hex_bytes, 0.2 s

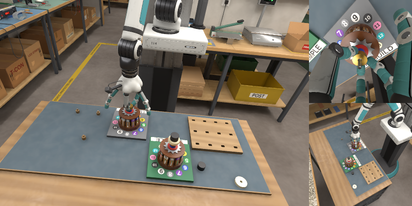R -65 510 643, 0 100 -1, 14 1 99, 25, tips 0 -21 147, 89 -29 145, 12 16 146, -12 18 147, -89 -29 145. Base. Camera 639, 5 60 80, 100 -8 0

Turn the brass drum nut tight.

7FD7F67FF801801826D5D8008008008008008007F780F8037F47F8802800800800800800800
